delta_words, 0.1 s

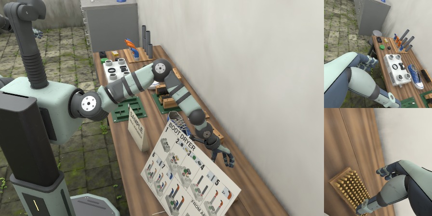R 253 866 778, 2 91 -42, 88 18 44, 77, tips 13 -6 105, 18 82 106, 3 86 105, -10 86 102. L -649 516 1391, 90 42 11, 28 -37 -88, 81, tips 13 10 103, 18 -89 104, 3 -89 105, -11 -90 102. Base. Camera 967, 0 59 81, 100 -1 0

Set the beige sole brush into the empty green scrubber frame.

R right 0 tipaway 0 close 1t500500500i500503499m500500500r500500500 L down 1 away 1
